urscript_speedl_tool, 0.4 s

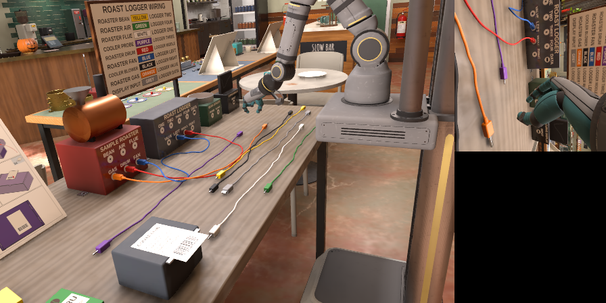R 65 368 1298, 3 82 57, -99 -4 11, 14, tips 13 21 104, 13 58 106, 5 36 62. Base. Camera 448, -3 37 93, 100 8 0

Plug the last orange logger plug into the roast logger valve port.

speedl(in_tool([-0.033, -0.063, 0.026, 0.38, 0.00, 0.44]), a=5)
rq_move(210)
set_thumb([0.000, 0.000, 0.000])
set_index([0.000, 0.000, 0.000])
set_middle([0.000, 0.000, 0.000])
set_base([0.000, 0.000, 0.000])
